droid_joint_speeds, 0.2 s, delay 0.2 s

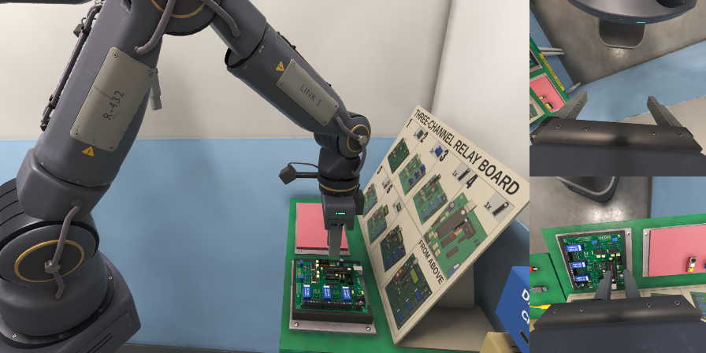R joints 23 25 -16 95 -12 49 34, 398 -475 79, 0 1 -100, 90 43 1, 21. L joints -44 25 1 82 -15 87 47, 376 -16 320, 0 0 -100, 0 100 0, 110. Torso joints 507. Base. Camera -75 -631 460, 76 49 -43, 52 -85 -4

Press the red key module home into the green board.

[-0.24, 0.43, 0.06, -0.61, 0.04, 0.27, 0.29, 0.81, 0.00, 0.00, 0.00, 0.00, 0.00, 0.00, 0.00, 0.00, 0.000, 0.000, 0.000, 0.00]
